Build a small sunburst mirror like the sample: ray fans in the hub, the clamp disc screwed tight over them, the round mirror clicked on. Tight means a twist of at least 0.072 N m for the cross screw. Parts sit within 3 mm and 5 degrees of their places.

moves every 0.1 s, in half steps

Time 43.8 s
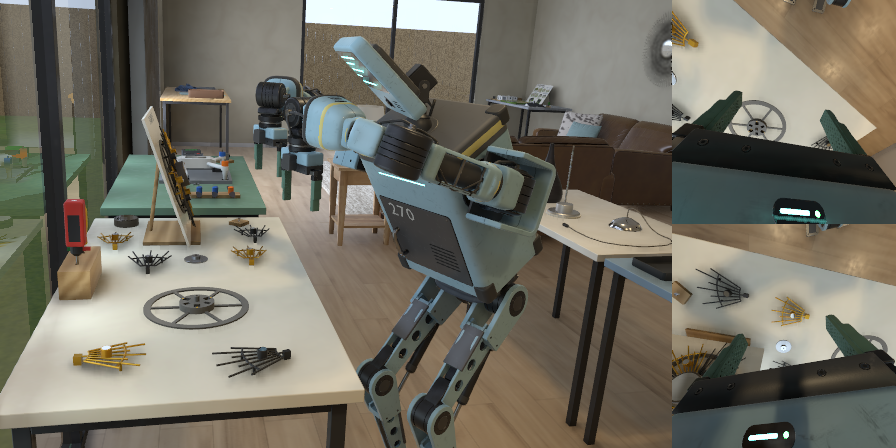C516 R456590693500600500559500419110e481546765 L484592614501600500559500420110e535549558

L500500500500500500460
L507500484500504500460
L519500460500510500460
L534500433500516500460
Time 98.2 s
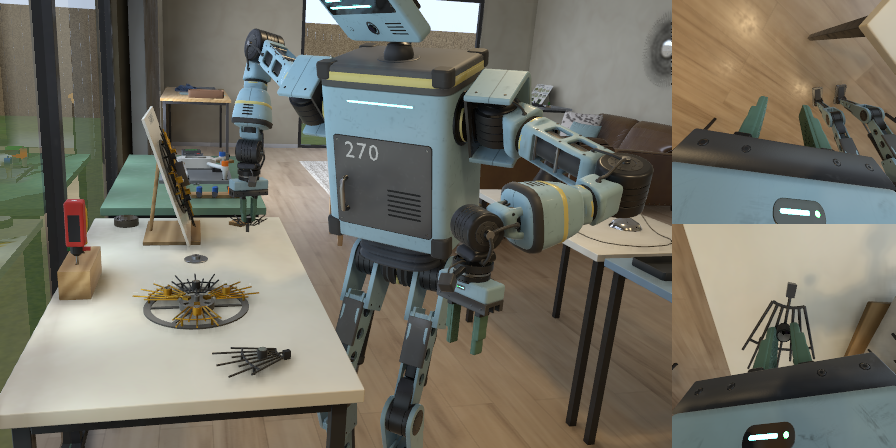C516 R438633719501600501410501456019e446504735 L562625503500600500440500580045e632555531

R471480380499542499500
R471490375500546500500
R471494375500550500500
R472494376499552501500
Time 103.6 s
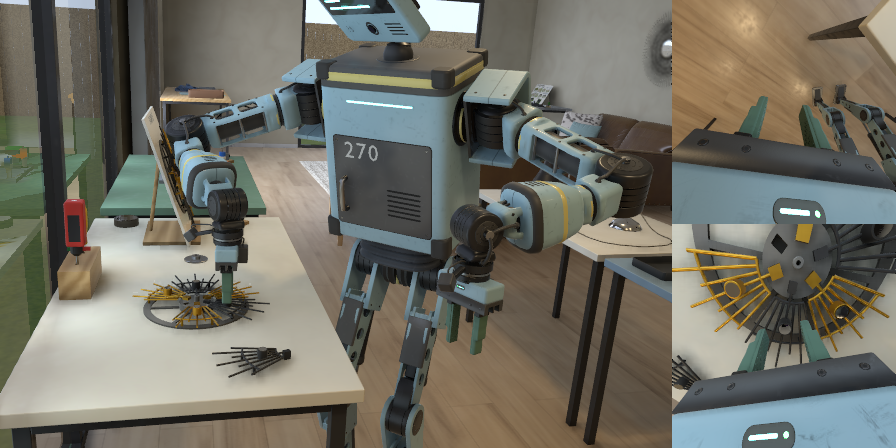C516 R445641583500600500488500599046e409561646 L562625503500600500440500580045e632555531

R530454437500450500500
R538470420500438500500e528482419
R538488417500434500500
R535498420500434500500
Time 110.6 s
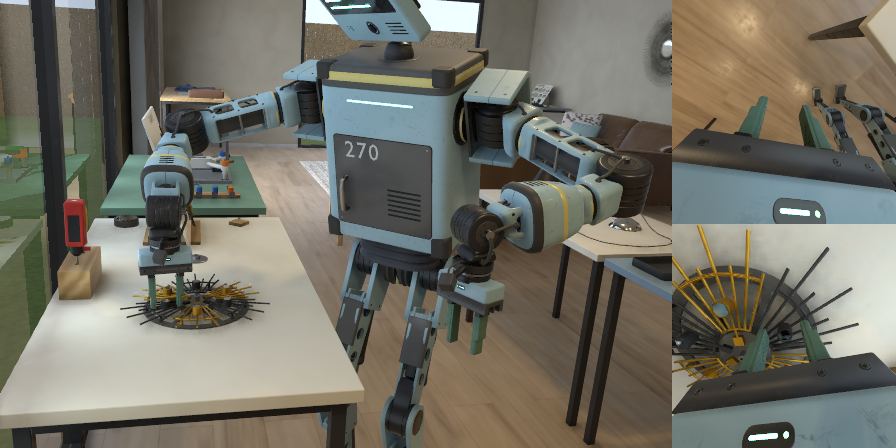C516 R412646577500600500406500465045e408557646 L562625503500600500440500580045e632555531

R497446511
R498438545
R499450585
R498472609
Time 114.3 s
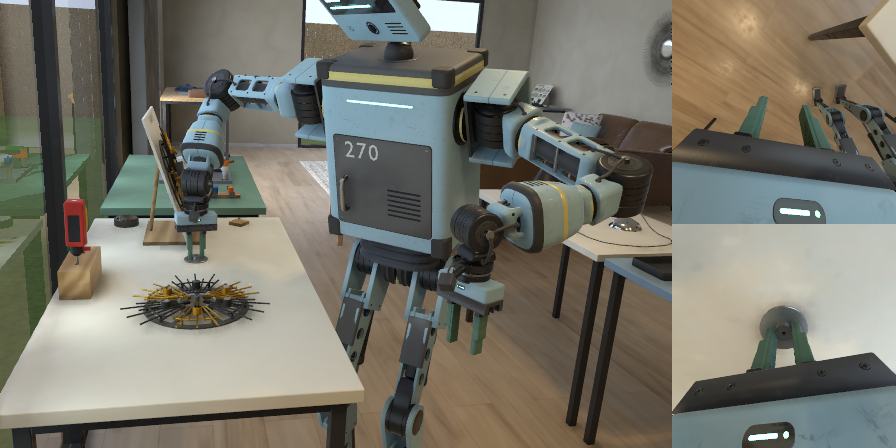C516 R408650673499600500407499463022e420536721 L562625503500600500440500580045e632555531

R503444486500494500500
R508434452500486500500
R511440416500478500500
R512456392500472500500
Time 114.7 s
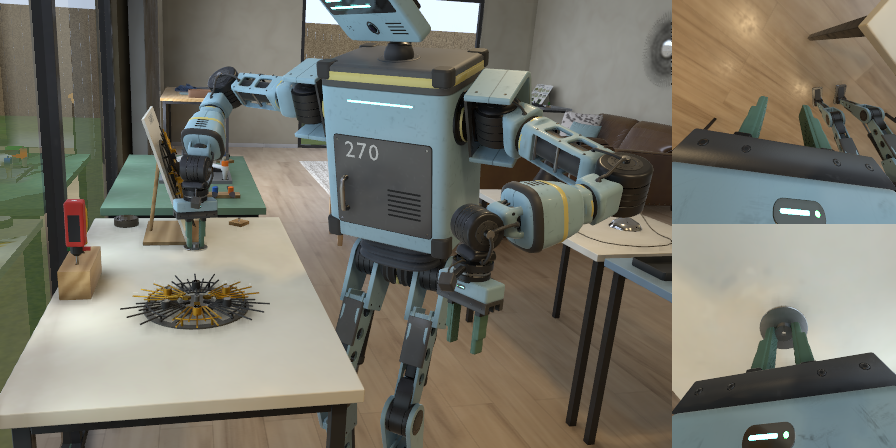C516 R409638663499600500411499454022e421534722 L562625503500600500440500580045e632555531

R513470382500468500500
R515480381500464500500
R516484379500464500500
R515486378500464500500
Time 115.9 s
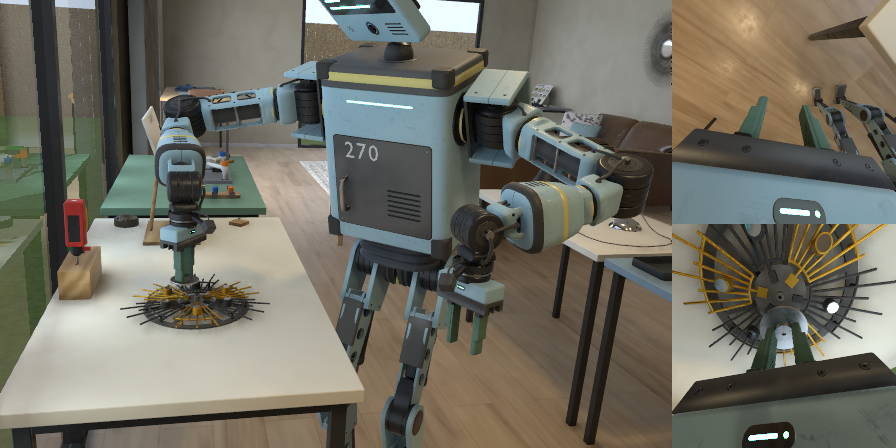C516 R418638593499600500459500409022e404551663 L562625503500600500440500580045e632555531

R499510499500498500500
R499500501
hold
R503500500
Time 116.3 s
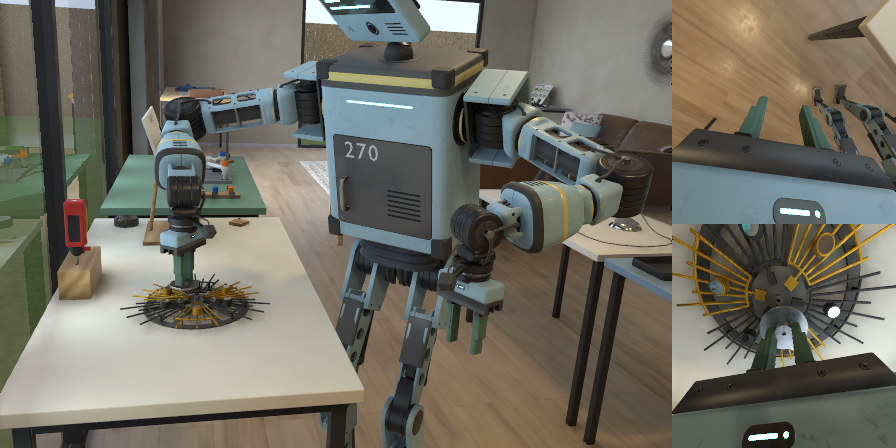C516 R418639593499600500460500408022e404551662 L562625503500600500440500580045e632555531

R520502491
R536506482
R539514482
R529520487
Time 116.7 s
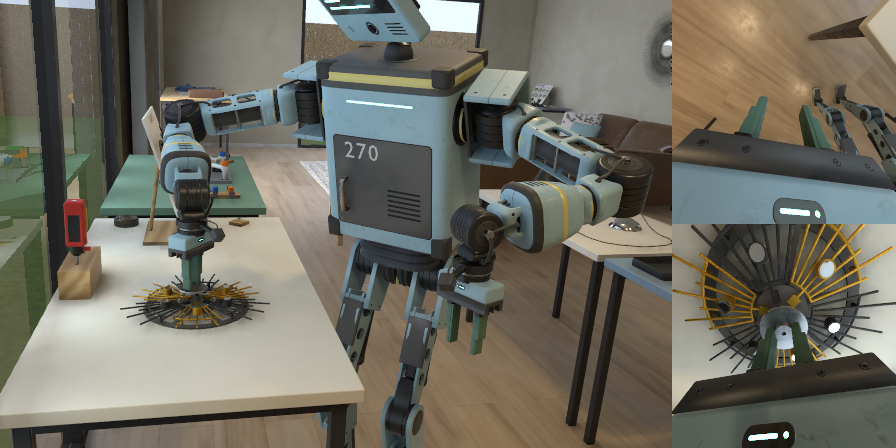C516 R424640590499600500460500408022e405553658 L562625503500600500440500580045e632555531

R515516493
hold
hold
hold
hold
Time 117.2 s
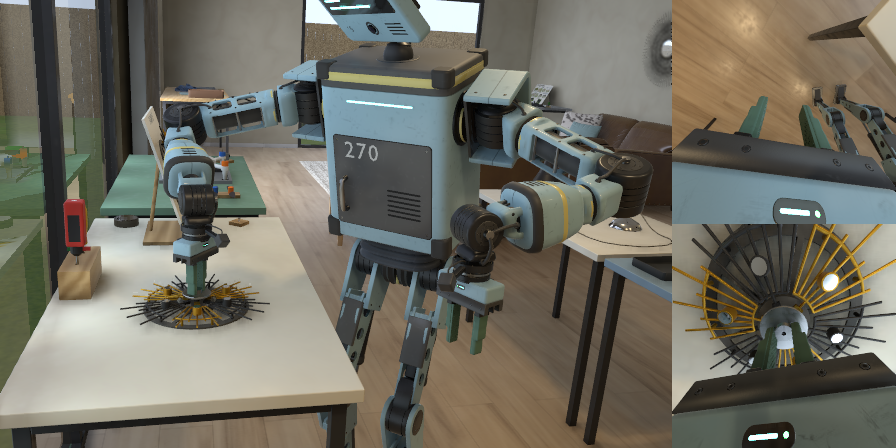C516 R426642590499600500460500408022e405555656 L562625503500600500440500580045e632555531

R500504500
R500508500e501496496
R500510500
R500510500
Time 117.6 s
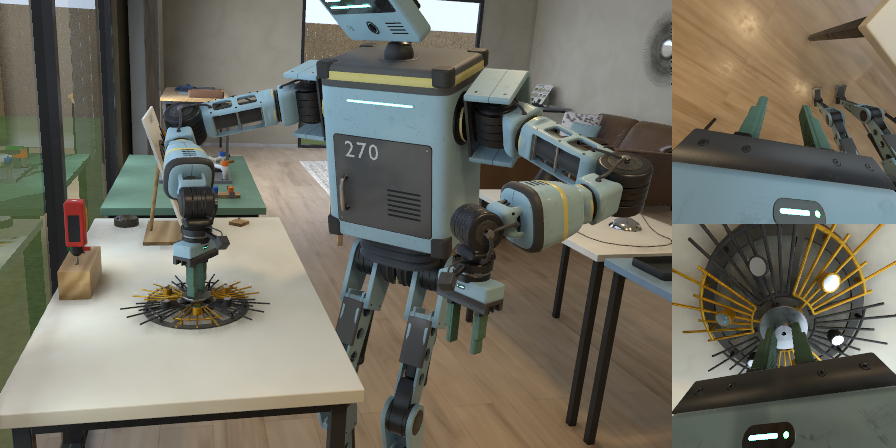C516 R426644589499600500460500408022e405554656 L562625503500600500440500580045e632555531

R501512501
R500508500
hold
hold
hold
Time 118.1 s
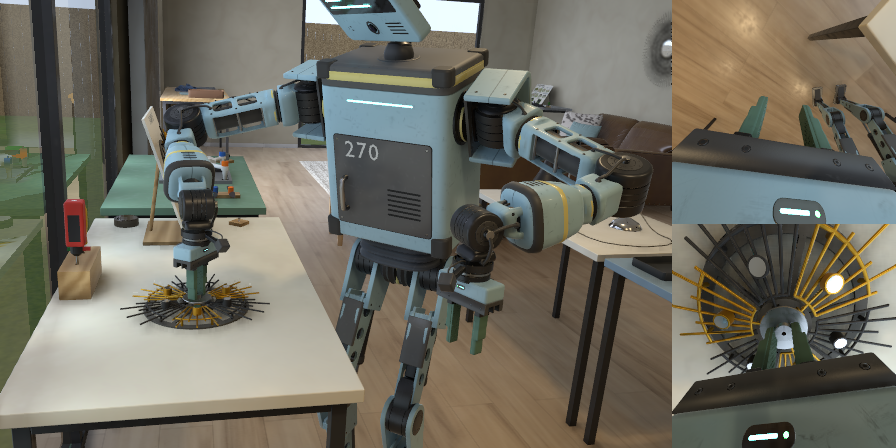C516 R426645590499600500460500408022e406555655 L562625503500600500440500580045e632555531

R499502501500500500520
hold
R500502500
hold
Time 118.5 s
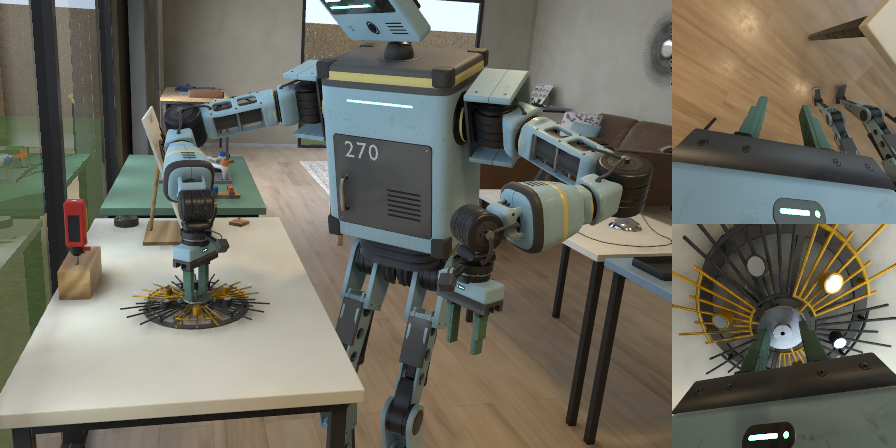C516 R426645589499600500460500408042e406555655 L562625503500600500440500580045e632555531

hold
hold
R500474508500504500500
R502450521500508500500
R500444555499516501500
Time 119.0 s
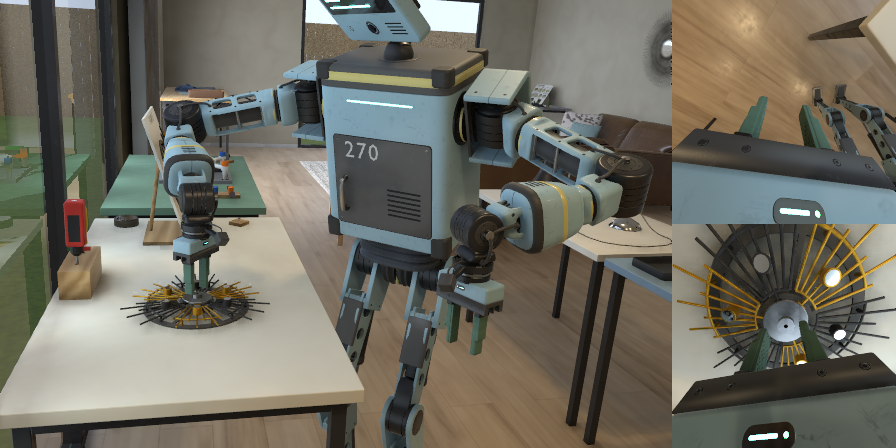C516 R426640592499600500458500409042e405553658 L562625503500600500440500580045e632555531

R500458592500524500482
R499476613500532500500
R499490619500534500500
R501500623501536499500
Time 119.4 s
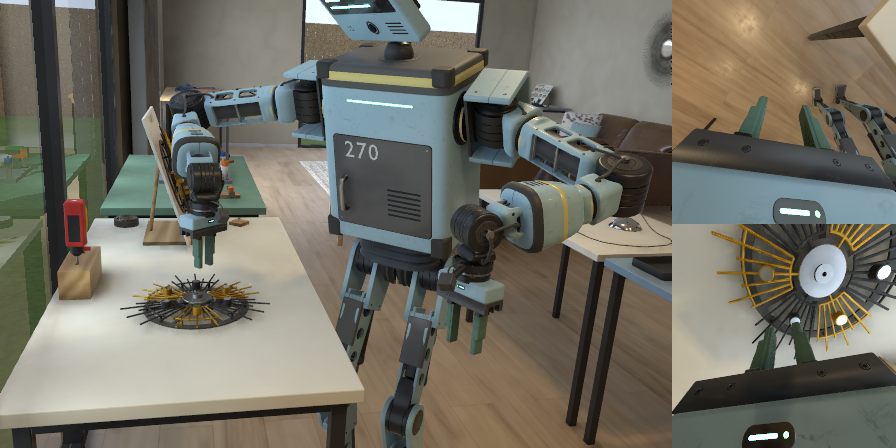C516 R426634614499600500439499421024e404548682 L562625503500600500440500580045e632555531

R499502622501540499500
R499504622500542500500
R499506622500542500500
R499506622500544500500
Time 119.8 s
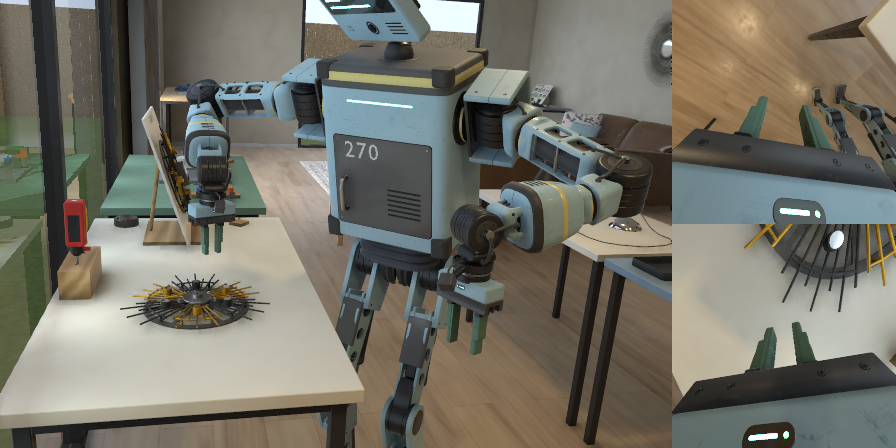C516 R425634641499600500418499443024e411541707 L562625503500600500440500580045e632555531

R499504622500546500500e563458602
R499504622500546500500
R501506620500548500500
R501506623501548499500
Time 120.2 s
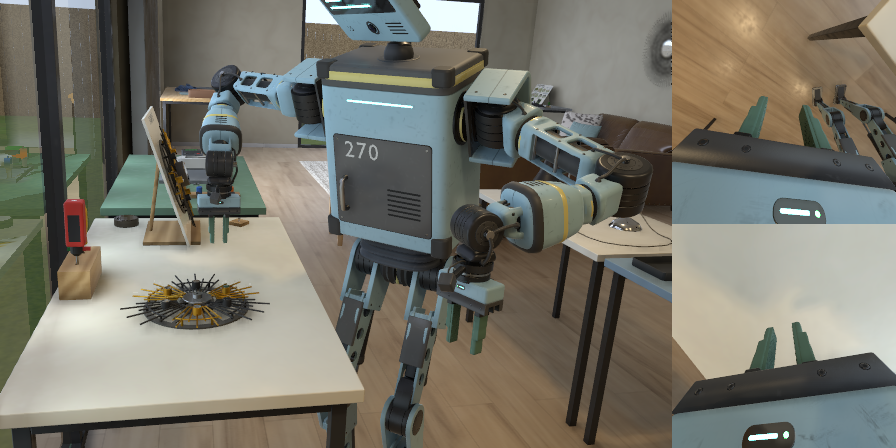C516 R425635668499600500403499476024e426531728 L562625503500600500440500580045e632555531

R498504620500548500500e582454565
R498504620500548500500e585458556
R499506622499548499500e580460544
R499506622499546499500e570460531
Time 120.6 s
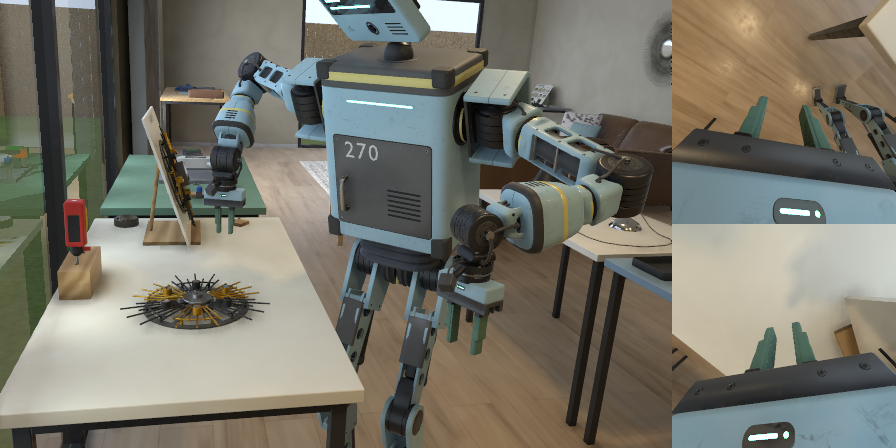C516 R425636695500600500401500512024e444521740 L562625503500600500440500580045e632555531

R498504620500546500500e558464523
R498504620500544500500e548470516
R499506622500544500500e538476509
R498506623500542500500e531484508
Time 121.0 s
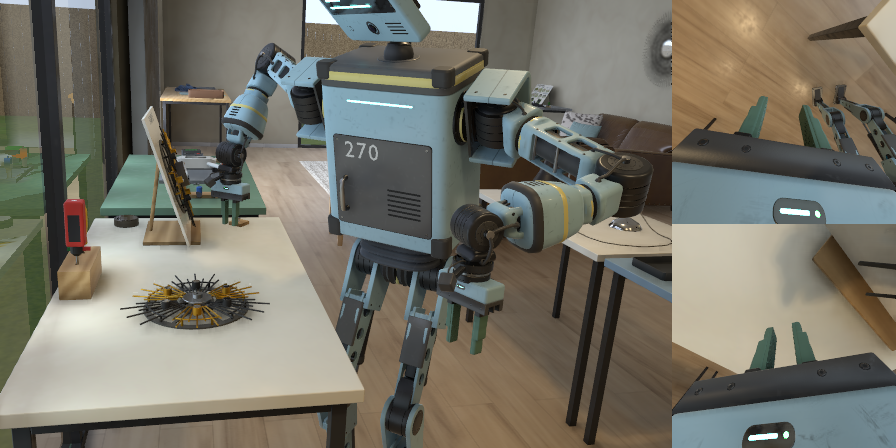C516 R425637718500600500409500541024e455514744 L562625503500600500440500580045e632555531

R497504622500540500500e536496512
R498504620500538500500e540510516
R499506622500536500500e537520516
R498504617500532500500
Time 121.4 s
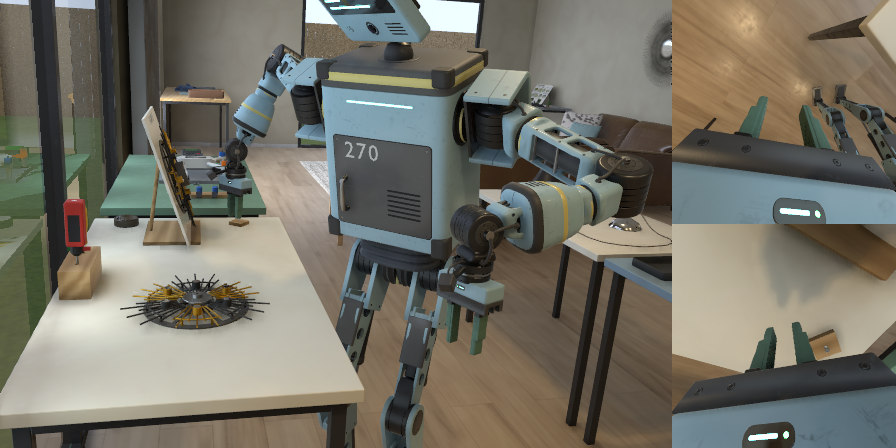C516 R425638745500600500425500566024e463516747 L562625503500600500440500580045e632555531

R498504609500528500500
R500504589500522500500
R501504565500514500500
R501502534
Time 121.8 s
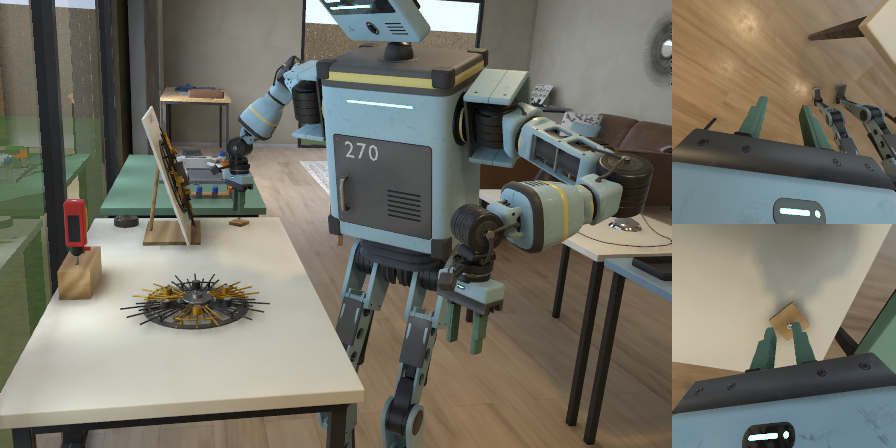C516 R425639768500600500440500580024e471524750 L562625503500600500440500580045e632555531

R500500511501502501500
hold
hold
R501520499
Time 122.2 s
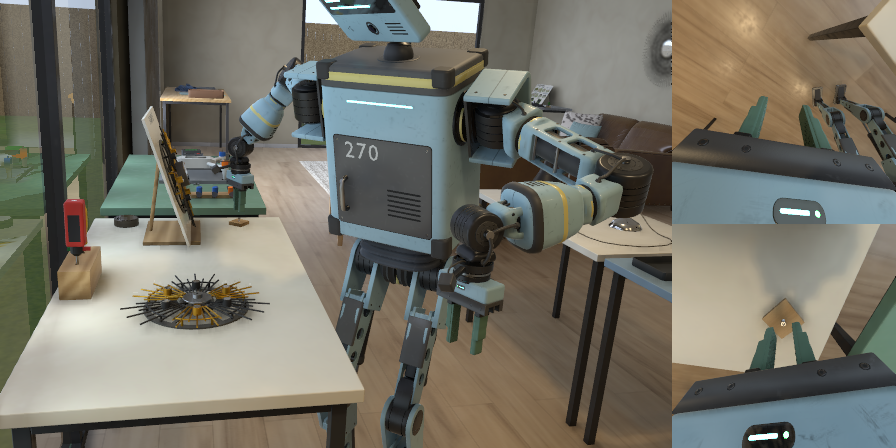C516 R425639770499600500440499580024e471525751 L562625503500600500440500580045e632555531

R503540500
R501538501
R500526500500500500476
R500514500
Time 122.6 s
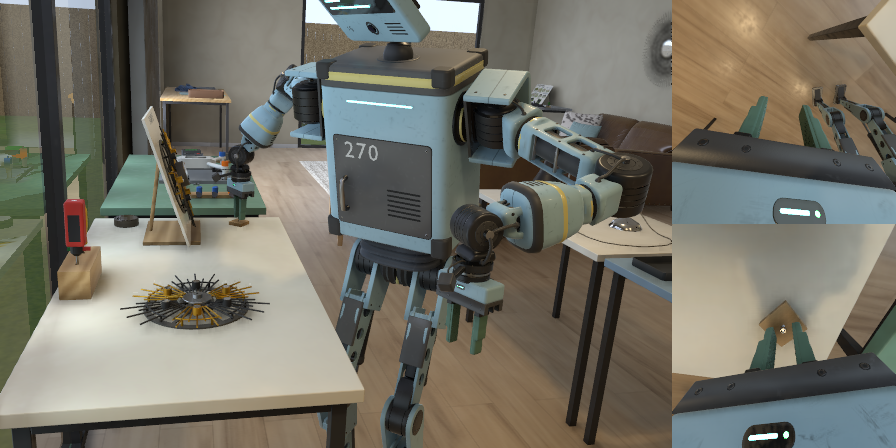C516 R425646770499600500440499580020e470531751 L562625503500600500440500580045e632555531

hold
hold
hold
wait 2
R500470497500498500500
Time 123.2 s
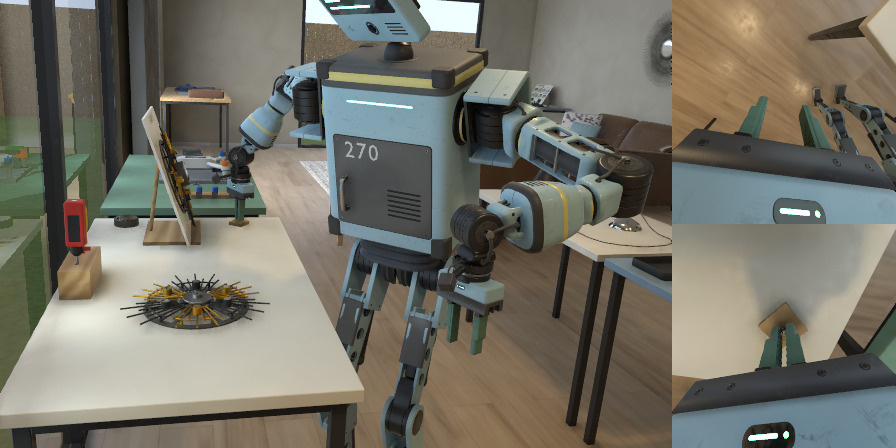C516 R425646770499600500440499580008e469531751 L562625503500600500440500580045e632555531

R500440489500494500500
R501430453500486500500e508430491
R500438414500476500500e490420482
R499458388501470499500e450414468
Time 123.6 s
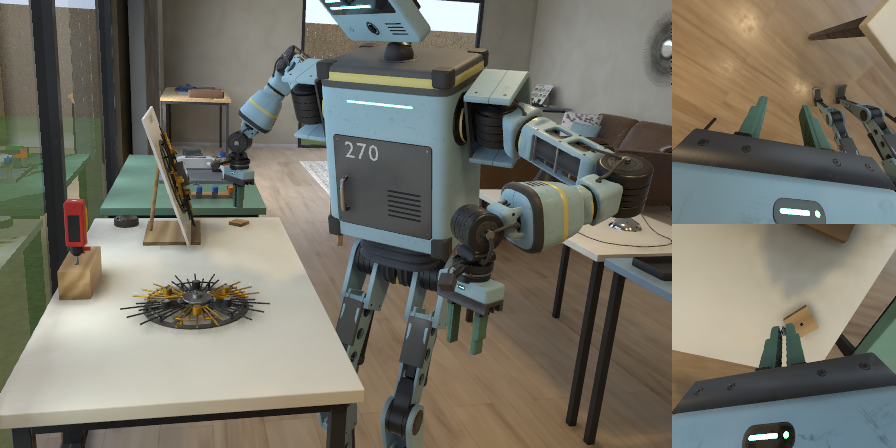C516 R425632757499600501430498571008e470516748 L562625503500600500440500580045e632555531

R499478377501466499500e424426458
R499490374500462500500e414444451
R500494373500460500500e413458444
R503496375499460499500e427476452
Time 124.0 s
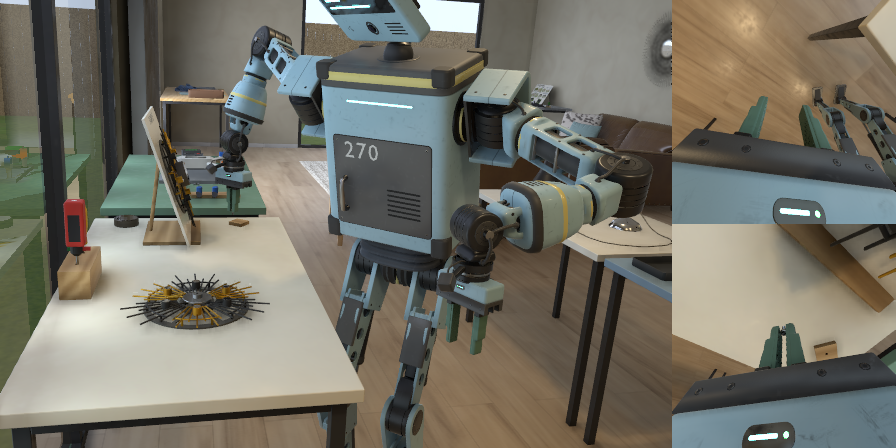C516 R425630729499600501412499548008e451502737 L562625503500600500440500580045e632555531

R503496381499462499500e459498477
R502496380500458500500e480518498
R499496377500454500500e477530500
R499496374500454500500
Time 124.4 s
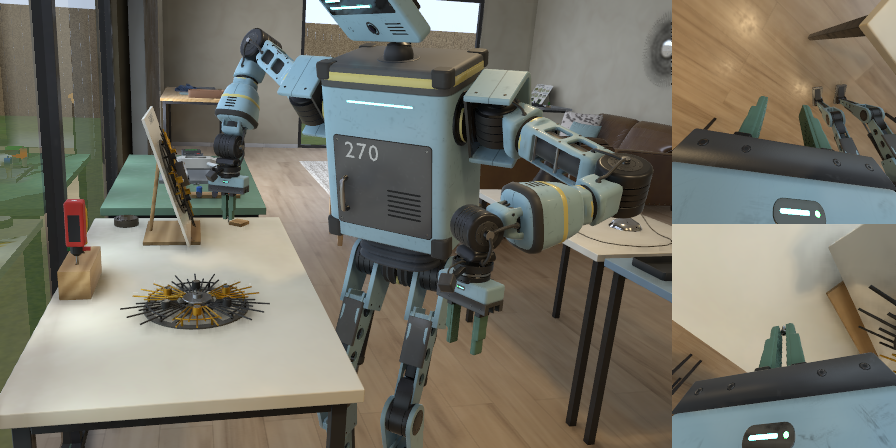C516 R425629702500600501402500518008e444505734 L562625503500600500440500580045e632555531

R499496374500452500500
R500496373500450500500
R502496374500452500500
R501496376500452500500
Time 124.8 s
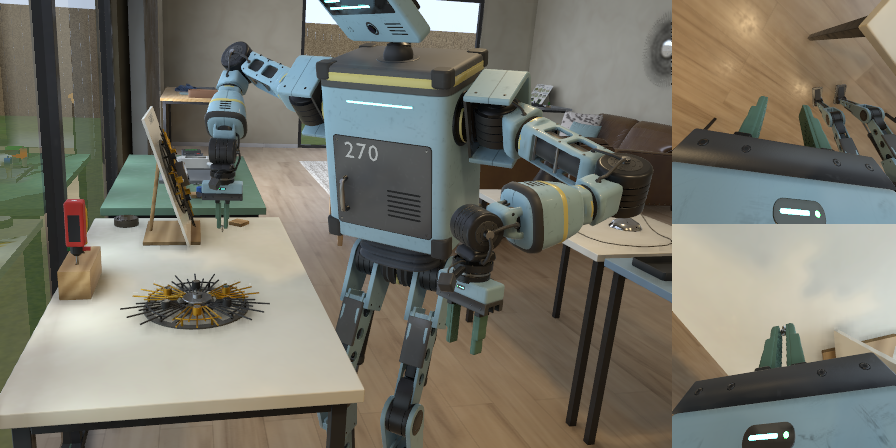C516 R426628674500600501402500481008e431516729 L562625503500600500440500580045e632555531

R499496374500452500500
R500496373500452500500
R500496373499452501500
R500496373499454501500
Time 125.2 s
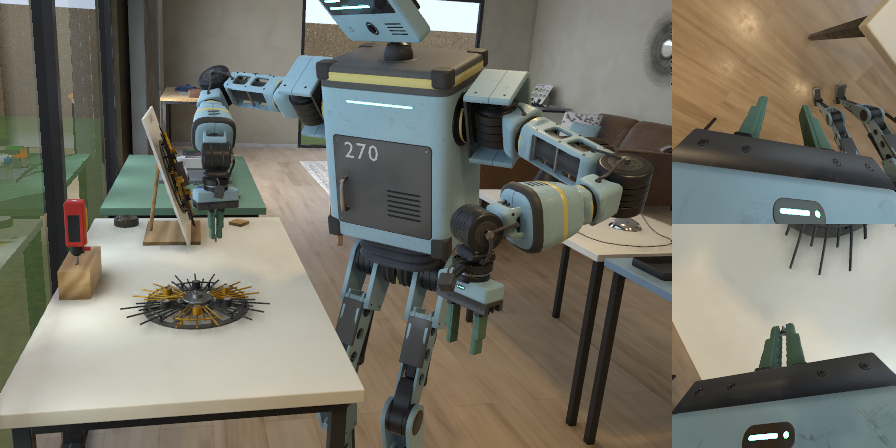C516 R426628646499600500415499447008e416533715 L562625503500600500440500580045e632555531

R499496374500456500500
R499496374500456500500e458576396
R499496371500458500500e465564389
R499498371500460500500
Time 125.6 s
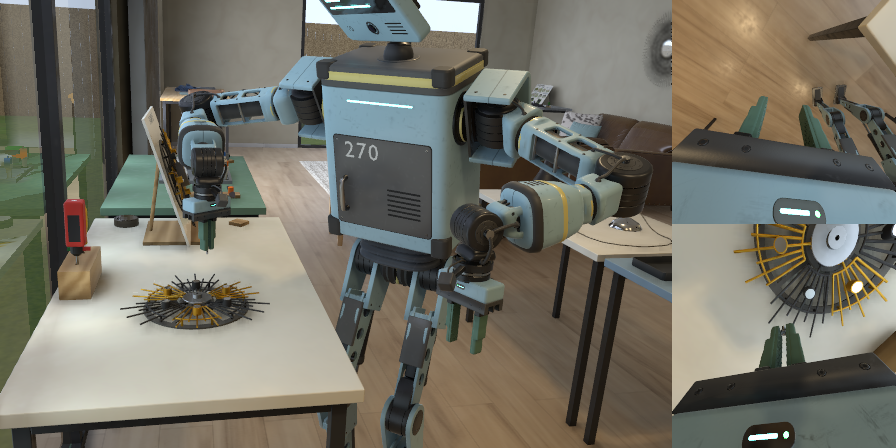C516 R426627618499600501436500423008e407549693 L562625503500600500440500580045e632555531

R502504374500464500500
R501516378499468501500
R499530385499470501500
R500544419499478499500
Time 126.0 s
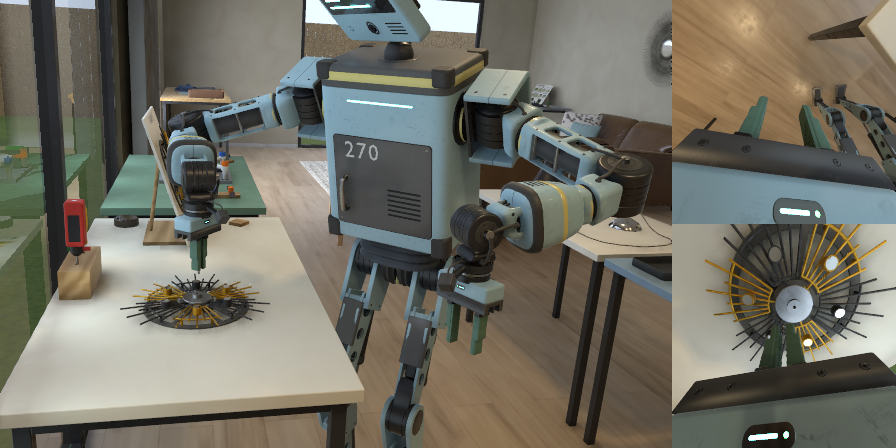C516 R426632593499600501456500410008e406560668 L562625503500600500440500580045e632555531

R499552458499486499500
R498540487499494501500
R500516500499498501500
hold
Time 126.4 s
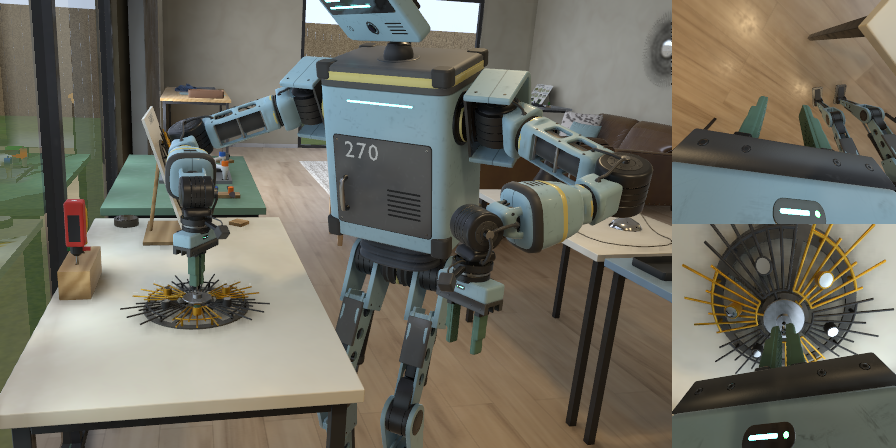C516 R426638590499600500460500408008e407564662 L562625503500600500440500580045e632555531

hold
R501504499496500499500
R503508497491500497500
R501506499
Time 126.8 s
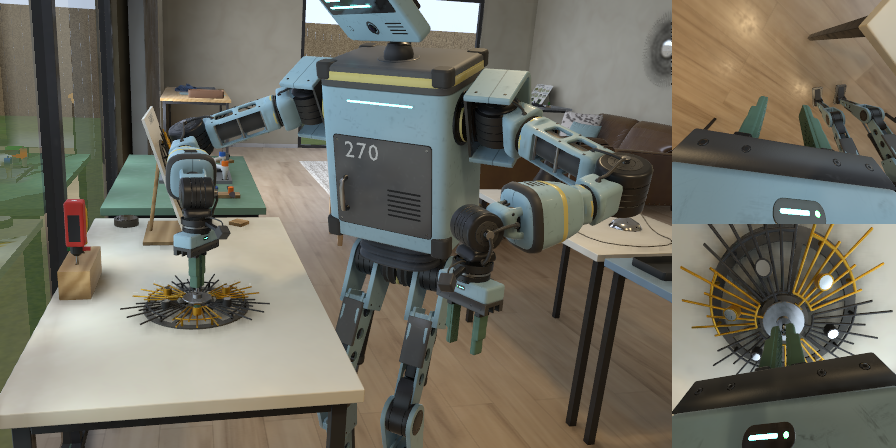C516 R426639590500600497461497408008e407565664 L562625503500600500440500580045e632555531

hold
hold
R499500499
hold
R501498499
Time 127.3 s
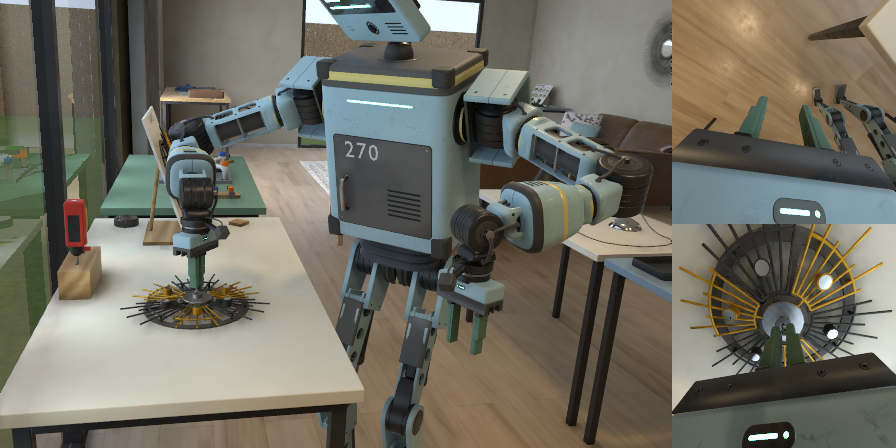C516 R426639589500600496460497408008e407565664 L562625503500600500440500580045e632555531

hold
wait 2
R500502500
R500504500
R499506501
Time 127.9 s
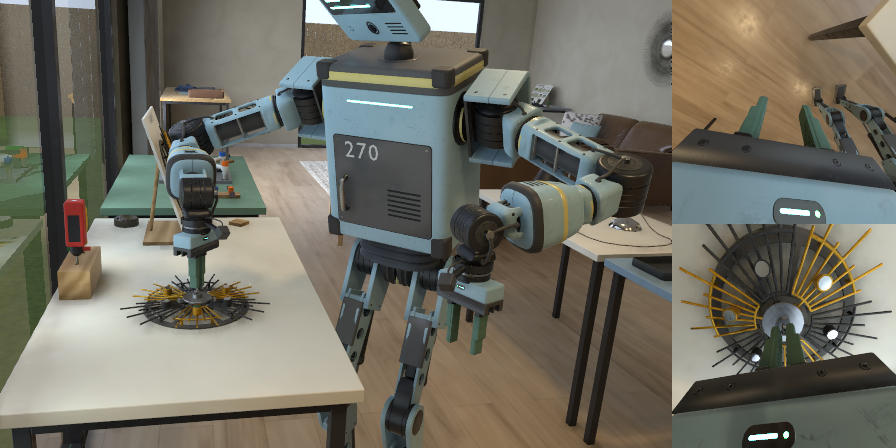C516 R426639589500600496460497408008e407565664 L562625503500600500440500580045e632555531

R497508500
R499510499
R501512499
R500512500
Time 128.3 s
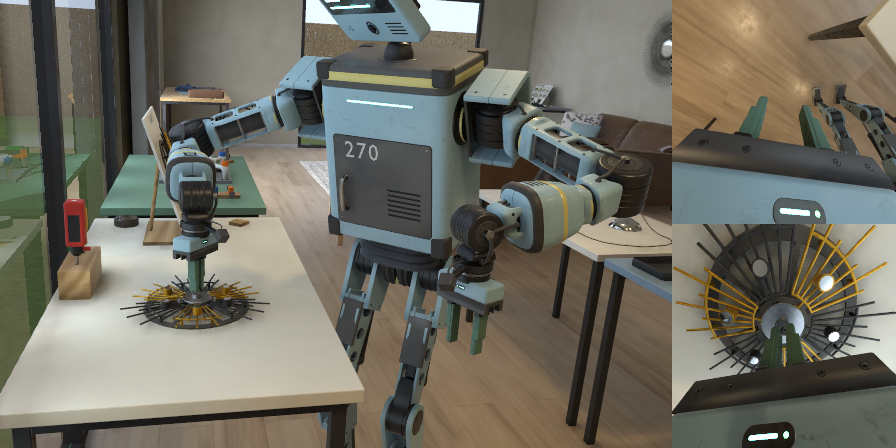C516 R426641589501600496460497408008e408566664 L562625503500600500440500580045e632555531

R500510500
R500500500
hold
hold
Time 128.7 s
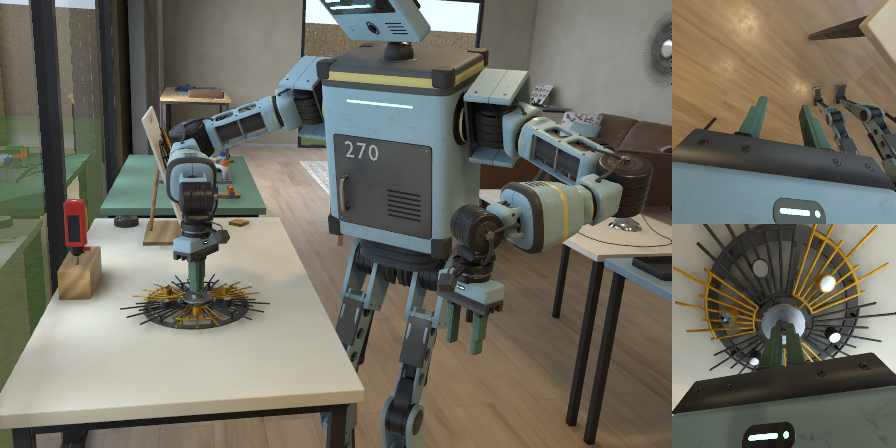C516 R426641589501600497461497408008e408566664 L562625503500600500440500580045e632555531

hold
hold
hold
R499500501500500500514
hold
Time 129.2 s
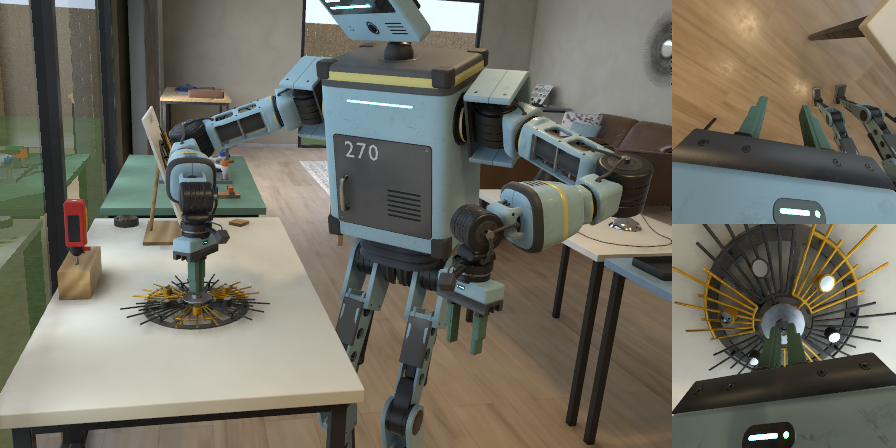C516 R426641589500600496460497408018e408566664 L562625503500600500440500580045e632555531

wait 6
R501500499
hold
hold
hold
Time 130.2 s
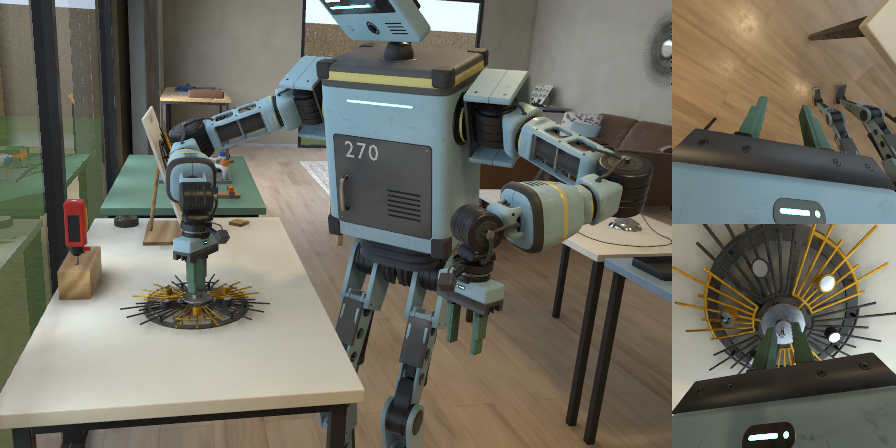C516 R426641589500600496460497408022e408566664 L562625503500600500440500580045e632555531

R500500500500486500506
R500500500501468501500
R500502500501454501500
R501502501501444501500
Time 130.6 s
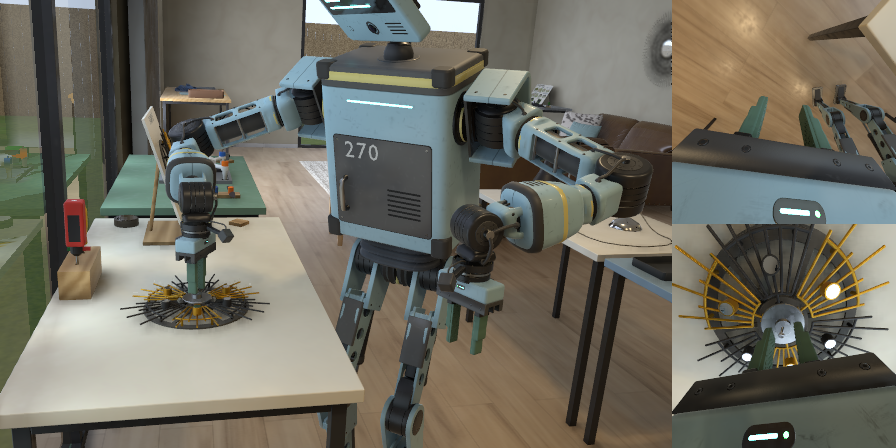C516 R426642589501600497480497402028e408565663 L562625503500600500440500580045e632555531

R500502503501438501500
R499500501501436501500
R499500501503438503500
R500502500503442503500
